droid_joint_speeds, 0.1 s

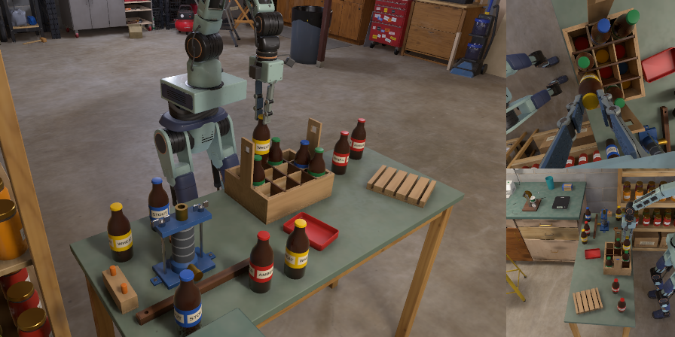R joints -8 12 -22 118 6 50 -100, 420 -82 274, 0 0 -100, 99 -12 0, 28. Torso joints 431. Base. Camera 1259 -1004 779, -60 63 -49, 71 70 5

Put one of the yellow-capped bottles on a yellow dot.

[0.00, 0.00, 0.00, 0.00, 0.00, 0.00, 0.00, 1.00, 0.000, 0.000, 0.000, 0.00]
